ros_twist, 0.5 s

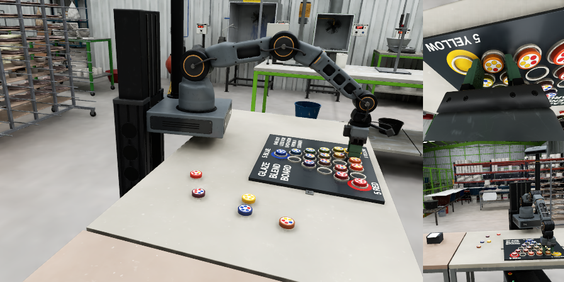R 655 -31 32, 0 0 -100, -16 -99 0, 43. Base. Camera 295 -1199 464, -13 93 -35, 99 16 4

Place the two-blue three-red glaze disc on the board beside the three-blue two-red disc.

twist: {linear: {x: -0.066, y: -0.049, z: 0.052}, angular: {x: 0.00, y: 0.00, z: 0.00}}
gripper: {position: 0.052}
cmd_vel: {linear: {x: 0.000, y: 0.000}, angular: {z: 0.000}}
